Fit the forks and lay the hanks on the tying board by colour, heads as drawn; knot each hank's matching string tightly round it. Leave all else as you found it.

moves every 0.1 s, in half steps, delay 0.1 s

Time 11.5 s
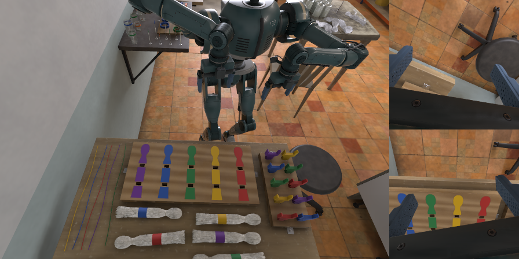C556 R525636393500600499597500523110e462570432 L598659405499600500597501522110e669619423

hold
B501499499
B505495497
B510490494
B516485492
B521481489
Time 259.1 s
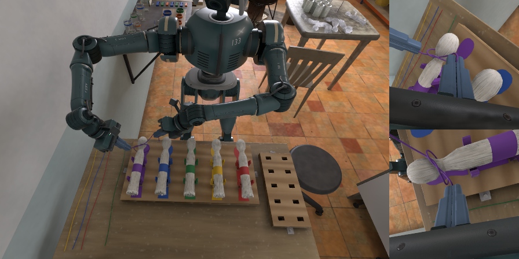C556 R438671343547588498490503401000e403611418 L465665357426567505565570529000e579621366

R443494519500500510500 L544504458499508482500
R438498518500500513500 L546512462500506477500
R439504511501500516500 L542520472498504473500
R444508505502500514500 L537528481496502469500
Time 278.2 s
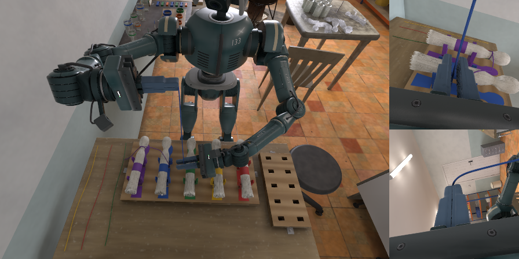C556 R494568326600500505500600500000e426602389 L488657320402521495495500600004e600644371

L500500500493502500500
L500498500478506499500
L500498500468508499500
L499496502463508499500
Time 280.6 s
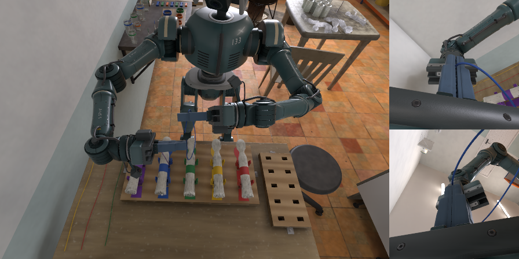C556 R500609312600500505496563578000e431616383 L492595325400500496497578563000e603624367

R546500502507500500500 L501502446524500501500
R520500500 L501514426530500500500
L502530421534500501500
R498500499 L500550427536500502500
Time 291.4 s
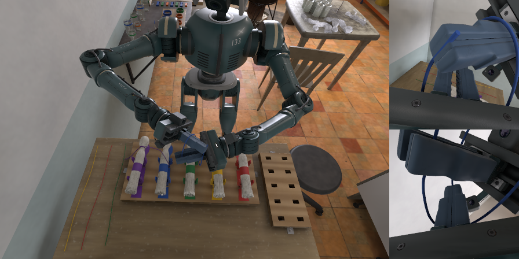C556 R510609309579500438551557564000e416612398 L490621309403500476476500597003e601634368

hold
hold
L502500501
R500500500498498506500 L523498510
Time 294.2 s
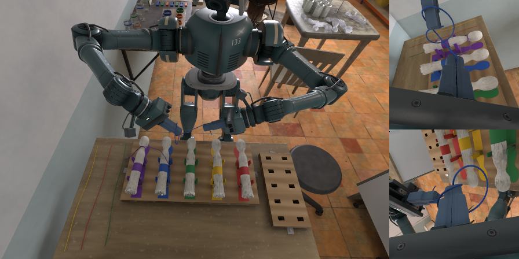C556 R492629336571569486431572503000e413594407 L511631343408539499521552583000e628622377

R482530537481470515500 L491524541486510489500
R482530537481470515500 L490524543486512489500
R482528534481470515500 L490526540484512491500e497484498
R481530531481470515500 L489526537484512491500
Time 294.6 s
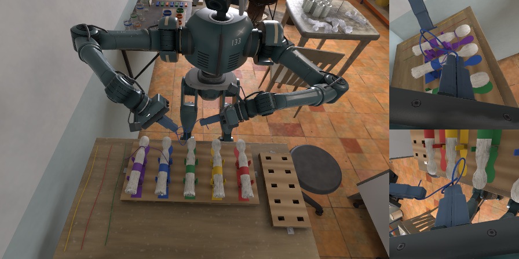C556 R488636343566575490425562477000e410597411 L509636352411546501531559575000e628621377

R481530531479470514500 L489524537484512491500
R481530528482470514500 L491524536484510491500
R479530527482470514500 L490526533484510491500
R481532528480468513500e489508517 L489528534487512490500
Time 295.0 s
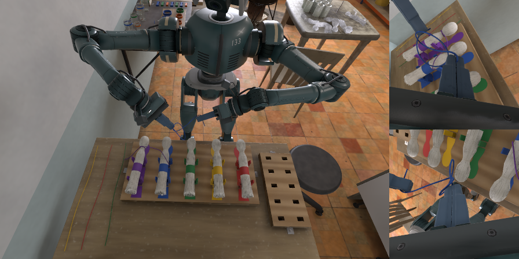C556 R484642350559580493427549452000e407599414 L507642360414552503541565564000e627618376

R481534528481466508500e488510519 L488530536489512492500
R481538525482466507500 L486530535488510493500
R479540524484466505500 L487532530489510494500
R480540523482466507500 L487532527489510494500
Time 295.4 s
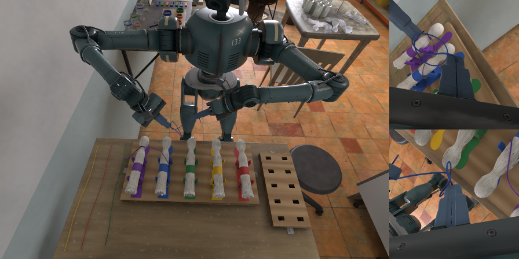C556 R480649355554584495439535429000e404602418 L504648367418557504550568554000e624616374

R481540521482466507500 L488534526488510493500
R481540518482466507500 L486532525488510493500
R479542517482466507500 L487534523488512493500
R481540515484466505500 L487534523488512493500
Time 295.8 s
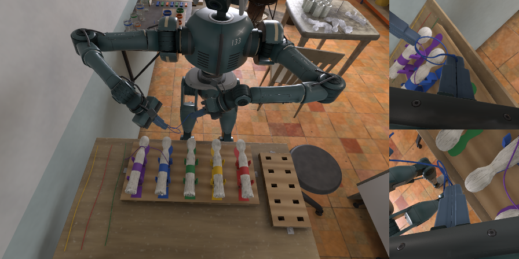C556 R475658360551586497458522412000e402607421 L502655373421561505557570544000e620616372

R481540515484466505500 L487534523489510492500
R481540515482466507500 L487530520490508493500
R482538514484468505500 L488528519489508494500
R488524509490480503500 L493520512492506497500
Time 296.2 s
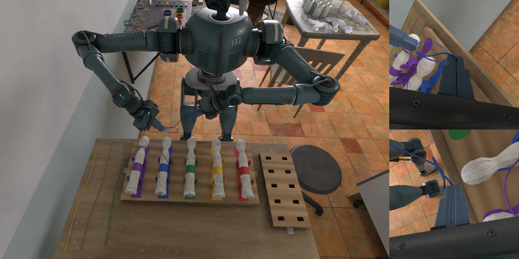C556 R471667363548588498481509402000e401610424 L499662378425566506563570534000e615617370

R495510504496492502500
hold
hold
hold
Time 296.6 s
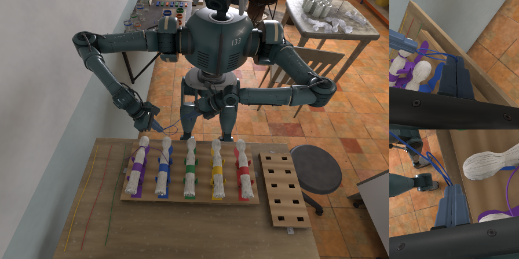C556 R470670364547588498490503401000e400611425 L498665379426567505565570530000e613617369

hold
hold
hold
hold
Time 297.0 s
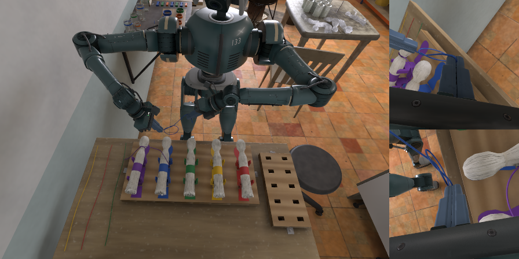C556 R470670364547588499490504401000e400611425 L498665379426567505565570530000e613617369

hold
hold
hold
hold
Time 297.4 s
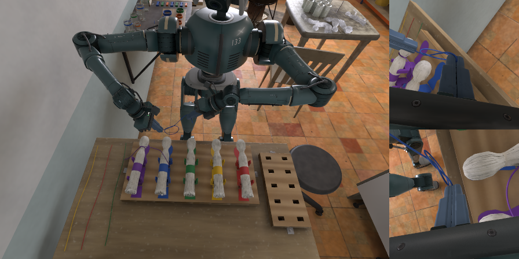C556 R470670364547588498490504401000e400611425 L498665379426567505565570530000e613617369

hold
hold
hold
hold
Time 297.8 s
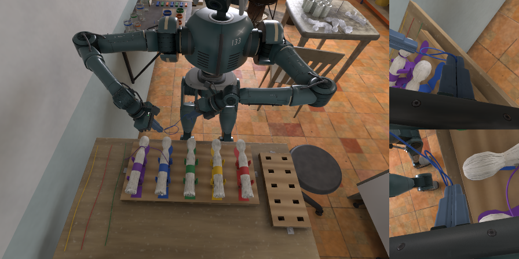C556 R470670364547588498490504401000e400611425 L498665379426567505565570530000e613617369

hold
hold
hold
hold
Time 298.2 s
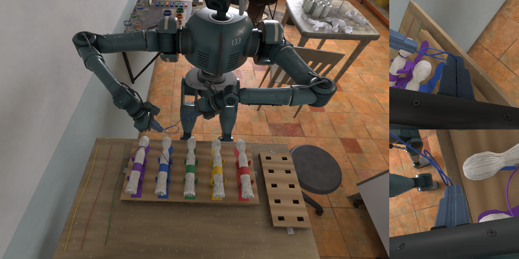C556 R470670364547588499490504401000e400611425 L498665379426567505565570530000e613617369

hold
hold
hold
hold
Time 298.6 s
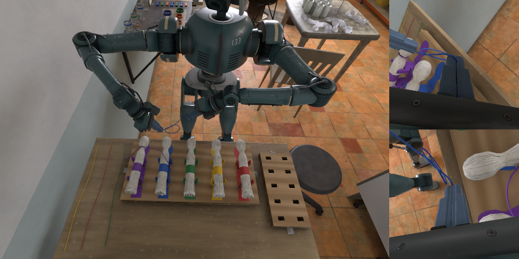C556 R470670364547588499490504401000e400611425 L498665379426567505565570530000e613617369

hold
hold
hold
hold
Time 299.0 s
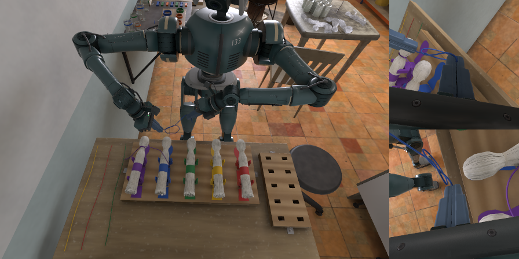C556 R470670364547588499490504401000e400611425 L498665379426567505565570530000e613617369

hold
hold
hold
hold
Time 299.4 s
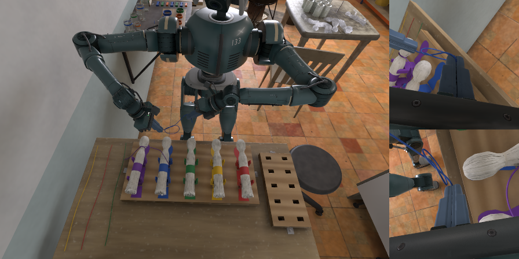C556 R470670364547588499490504401000e400611425 L498665379426567505565570530000e613617369

hold
hold
hold
hold
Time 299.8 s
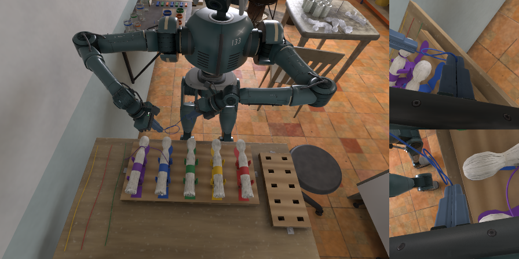C556 R470670364547588498490504401000e400611425 L498665379426567505565570530000e613617369

hold
hold
hold
hold
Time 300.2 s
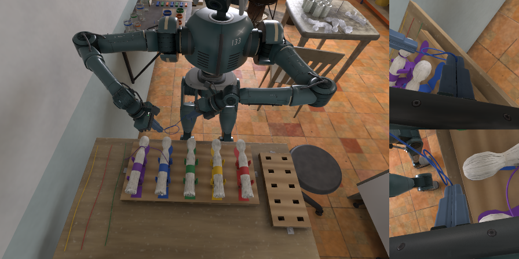C556 R470670364547588499490504401000e400611425 L498665379426567505565570530000e613617369

hold
hold
hold
hold
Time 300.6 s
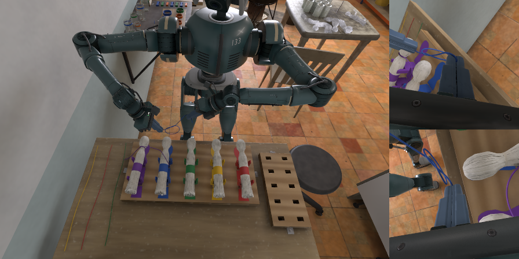C556 R470670364547588499490504401000e400611425 L498665379426567505565570530000e613617369

hold
hold
hold
hold
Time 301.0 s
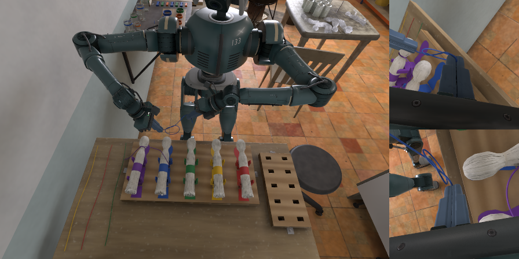C556 R470670364547588499490504401000e400611425 L498665379426567505565570530000e613617369

hold
hold
hold
hold
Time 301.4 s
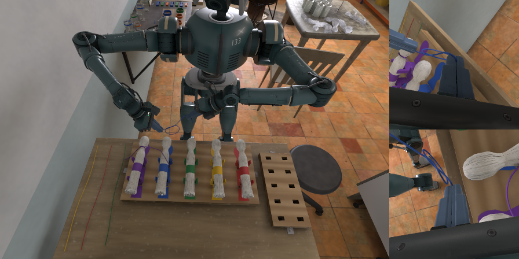C556 R470670364547588499490504401000e400611425 L498665379426567505565570530000e613617369

hold
hold
hold
hold
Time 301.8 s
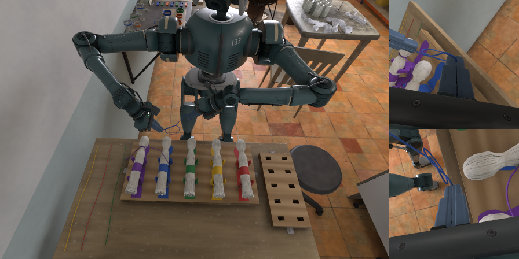C556 R470670364547588499490504401000e400611425 L498665379426567505565570530000e613617369

hold
hold
hold
hold
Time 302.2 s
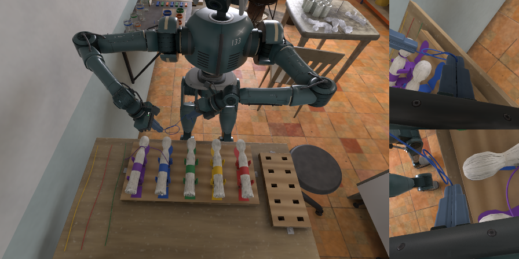C556 R470670364547588499490504401000e400611425 L498665379426567505565570530000e613617369

hold
hold
hold
hold
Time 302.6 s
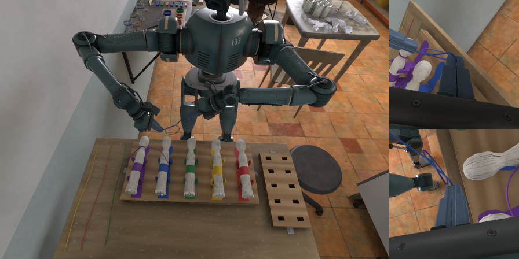C556 R470670364547588499490504401000e400611425 L498665379426567505565570530000e613617369

hold
hold
hold
hold
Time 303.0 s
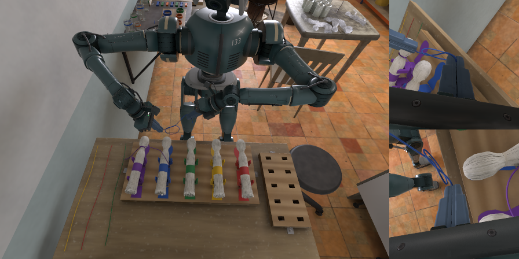C556 R470670364547588499490504401000e400611425 L498665379426567505565570530000e613617369

hold
hold
hold
hold
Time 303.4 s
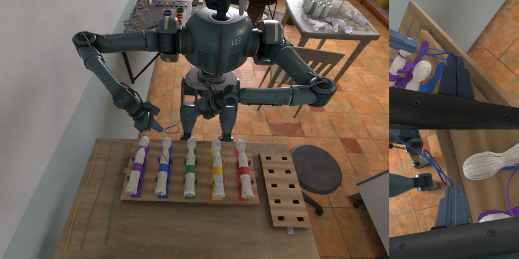C556 R470670364547588499490504401000e400611425 L498665379426567505565570530000e613617369

hold
hold
hold
hold
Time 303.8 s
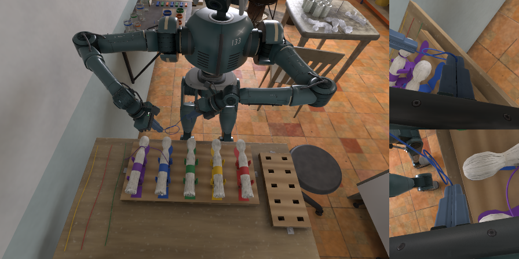C556 R470670364547588499490504401000e400611425 L498665379426567505565570530000e613617369

hold
hold
hold
hold
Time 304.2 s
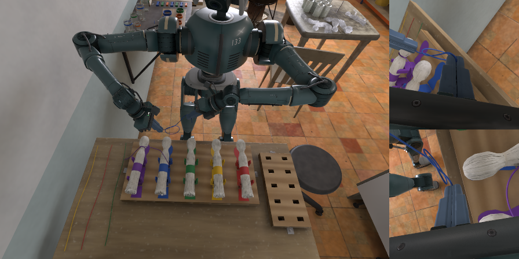C556 R470670364547588499490504401000e400611425 L498665379426567505565570530000e613617369

hold
hold
hold
hold
